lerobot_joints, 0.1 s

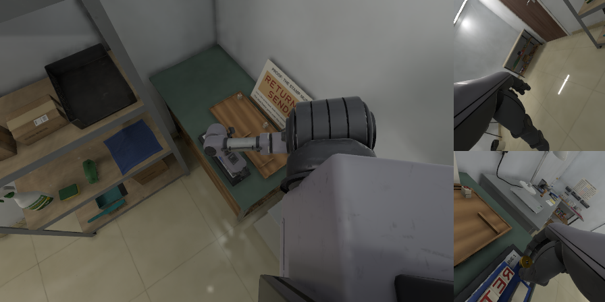R joints -19 26 95 49 -107 -141, 156 -375 861, -3 2 -100, -81 59 4, 24, tips 15 24 125, 22 63 125, 5 62 126, -11 40 66, -27 38 60. L joints -34 4 123 146 57 -149, 276 281 933, -1 34 -94, -92 -37 -12, 96, tips 15 12 123, 26 -105 124, 5 -106 125, -16 -106 122, -40 -102 103. Torso joints 661. Base. Head -83 66. Camera 167 -59 1751, 5 -40 -91, -99 -12 0
{"right_j1.pos": -19.3, "right_j2.pos": 25.6, "right_j3.pos": 95.4, "right_j4.pos": 49.3, "right_j5.pos": -106.6, "right_j6.pos": -140.9, "right_grip.pos": 25, "right_thumb_x.pos": 15.1, "right_thumb_y.pos": 23.8, "right_thumb_z.pos": 124.8, "right_index_x.pos": 21.9, "right_index_y.pos": 63.2, "right_index_z.pos": 125.1, "right_middle_x.pos": 5.0, "right_middle_y.pos": 62.3, "right_middle_z.pos": 125.7, "right_ring_x.pos": -11.3, "right_ring_y.pos": 39.8, "right_ring_z.pos": 65.6, "right_little_x.pos": -27.1, "right_little_y.pos": 37.8, "right_little_z.pos": 59.5, "left_j1.pos": -34.5, "left_j2.pos": 4.5, "left_j3.pos": 123.3, "left_j4.pos": 145.9, "left_j5.pos": 57.3, "left_j6.pos": -149.1, "left_grip.pos": 100, "left_thumb_x.pos": 15.1, "left_thumb_y.pos": 12.0, "left_thumb_z.pos": 123.1, "left_index_x.pos": 25.9, "left_index_y.pos": -105.4, "left_index_z.pos": 124.4, "left_middle_x.pos": 5.0, "left_middle_y.pos": -106.2, "left_middle_z.pos": 125.3, "left_ring_x.pos": -16.1, "left_ring_y.pos": -106.2, "left_ring_z.pos": 121.7, "left_little_x.pos": -39.7, "left_little_y.pos": -102.0, "left_little_z.pos": 103.2, "t1.pos": 660.6, "forward.pos": 0.0, "left.pos": 0.0, "turn_left.pos": 0.0, "pan.pos": -83.0, "tilt.pos": 65.9}

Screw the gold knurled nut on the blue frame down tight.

{"right_j1.pos": -24.7, "right_j2.pos": 34.1, "right_j3.pos": 96.5, "right_j4.pos": 67.2, "right_j5.pos": -90.6, "right_j6.pos": -122.4, "right_grip.pos": 22, "right_thumb_x.pos": 15.3, "right_thumb_y.pos": 23.9, "right_thumb_z.pos": 124.5, "right_index_x.pos": 21.9, "right_index_y.pos": 59.2, "right_index_z.pos": 125.1, "right_middle_x.pos": 5.0, "right_middle_y.pos": 62.4, "right_middle_z.pos": 125.5, "right_ring_x.pos": -11.5, "right_ring_y.pos": 39.9, "right_ring_z.pos": 65.3, "right_little_x.pos": -27.1, "right_little_y.pos": 37.8, "right_little_z.pos": 59.6, "left_j1.pos": -34.5, "left_j2.pos": 4.4, "left_j3.pos": 123.3, "left_j4.pos": 145.9, "left_j5.pos": 57.2, "left_j6.pos": -149.1, "left_grip.pos": 100, "left_thumb_x.pos": 15.0, "left_thumb_y.pos": 12.0, "left_thumb_z.pos": 123.1, "left_index_x.pos": 25.9, "left_index_y.pos": -105.4, "left_index_z.pos": 124.4, "left_middle_x.pos": 5.0, "left_middle_y.pos": -106.2, "left_middle_z.pos": 125.3, "left_ring_x.pos": -16.1, "left_ring_y.pos": -106.4, "left_ring_z.pos": 121.7, "left_little_x.pos": -39.7, "left_little_y.pos": -102.0, "left_little_z.pos": 103.2, "t1.pos": 660.5, "forward.pos": 0.0, "left.pos": -0.2, "turn_left.pos": 0.0, "pan.pos": -83.0, "tilt.pos": 65.9}
